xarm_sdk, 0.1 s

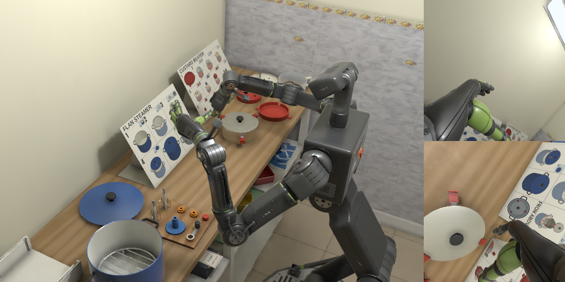R 604 -290 166, 18 -76 -62, 38 64 -67, 94, tips 15 -8 124, 23 98 127, 6 103 125, -10 40 66, -21 39 60. L 463 266 500, 33 -94 0, -92 -32 -24, 96, tips 15 12 123, 21 -106 124, 4 -106 125, -13 -107 122, -28 -104 102. Base. Camera -245 1531 1400, 36 -73 -58, -89 -45 1
right.set_servo_cartesian([604.2, -290.3, 166.0, -133.1, 24.2, 172.7])
right.set_gripper_position(828)
right.move_thumb(15.0, -8.4, 124.2)
right.move_index(23.1, 97.8, 126.7)
right.move_middle(6.2, 102.5, 125.3)
right.move_ring(-10.0, 40.2, 65.9)
right.move_little(-21.4, 39.0, 59.6)
left.set_servo_cartesian([463.3, 265.6, 500.0, -90.8, -75.9, -160.1])
left.set_gripper_position(850)
left.move_thumb(15.0, 12.0, 123.1)
left.move_index(21.1, -105.6, 124.2)
left.move_middle(3.9, -106.2, 125.3)
left.move_ring(-12.6, -106.9, 121.5)
left.move_little(-28.1, -104.4, 102.2)
base.move(0.0, 0.0, 0.0)

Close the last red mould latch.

right.set_servo_cartesian([563.0, -274.4, 171.8, -132.2, 25.3, 181.9])
right.set_gripper_position(830)
right.move_thumb(15.4, -8.6, 124.3)
right.move_index(23.4, 101.7, 125.6)
right.move_middle(6.1, 102.7, 124.9)
right.move_ring(-10.0, 40.2, 65.7)
right.move_little(-20.7, 39.0, 58.8)
left.set_servo_cartesian([463.3, 265.2, 500.1, -90.9, -75.9, -159.9])
